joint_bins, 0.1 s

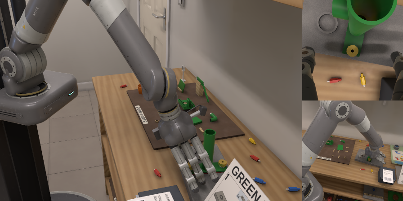R joints 7 32 -3 109 25 34 7, 651 -30 78, 29 20 -94, 60 -80 1, 152, tips 0 -88 178, 30 125 157, 0 88 179, -30 125 157. Torso joints 741. Camera 818 -793 675, -31 83 -46, 94 35 0

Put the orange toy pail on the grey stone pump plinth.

128 128 128 128 128 128 128 255 128 128 128 128 128 128 128 128 128 128 128 128 128
